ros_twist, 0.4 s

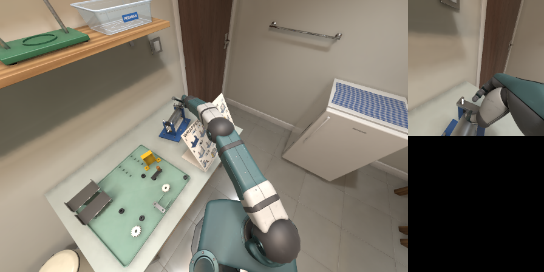R 724 530 151, 6 61 -79, 100 -3 5, 13, tips 16 27 124, 15 67 126, 6 44 68. Base. Camera 12 189 803, 59 13 -80, 21 -98 0

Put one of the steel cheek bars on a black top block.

twist: {linear: {x: -0.029, y: -0.022, z: 0.104}, angular: {x: 0.00, y: 0.00, z: 0.00}}
gripper: {position: 0.018}
thumb: {thumb_x: -0.001, thumb_y: -0.009, thumb_z: 0.002}
index: {index_x: 0.000, index_y: 0.010, index_z: 0.002}
middle: {middle_x: 0.000, middle_y: -0.003, middle_z: 0.010}
cmd_vel: {linear: {x: 0.000, y: 0.000}, angular: {z: 0.000}}
